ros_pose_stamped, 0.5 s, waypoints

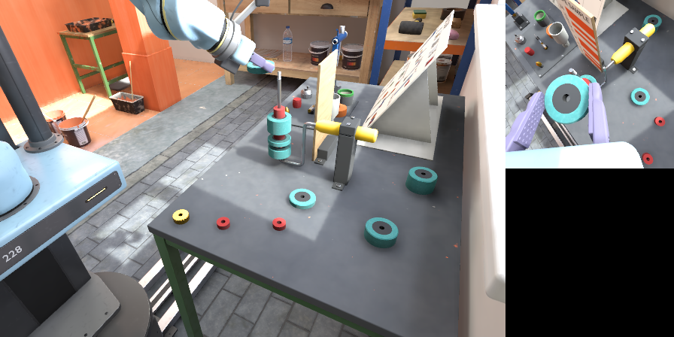R 477 390 260, 44 67 -59, 84 -55 0, 54. Camera 759 -153 452, -42 70 -58, 87 48 -5
pose: {position: {x: 0.4771, y: 0.3898, z: 0.2603}, orientation: {x: -0.786, y: -0.424, z: -0.396, w: 0.213}}
gripper: {position: 0.0543}

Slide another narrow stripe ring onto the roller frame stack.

pose: {position: {x: 0.4986, y: 0.4224, z: 0.2552}, orientation: {x: -0.786, y: -0.424, z: -0.396, w: 0.214}}
gripper: {position: 0.0449}
